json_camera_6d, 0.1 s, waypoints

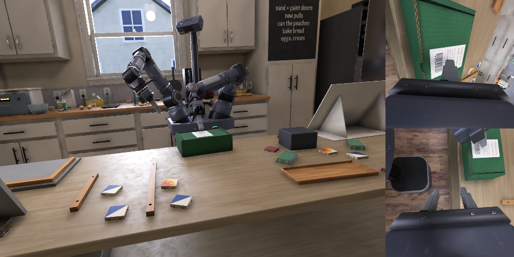R -177 -92 1078, 59 78 19, 21 7 -98, 50. L 41 -6 993, 19 86 -48, 13 -50 -85, 0. Base. Camera 1142, -6 -97 -22
{"right": {"position": [-0.177, -0.092, 1.078], "rotation": [0.778, -0.616, 0.123, 0.210, 0.071, -0.975], "gripper": 0.050}, "left": {"position": [0.041, -0.006, 0.993], "rotation": [0.973, -0.106, 0.207, 0.127, -0.503, -0.855], "gripper": 0.000}, "base": [0.000, 0.000, 0.000]}

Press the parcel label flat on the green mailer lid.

{"right": {"position": [-0.177, -0.092, 1.077], "rotation": [0.779, -0.614, 0.125, 0.209, 0.066, -0.976], "gripper": 0.050}, "left": {"position": [0.039, 0.008, 1.010], "rotation": [0.973, -0.106, 0.206, 0.124, -0.510, -0.851], "gripper": 0.000}, "base": [0.000, 0.000, 0.000]}
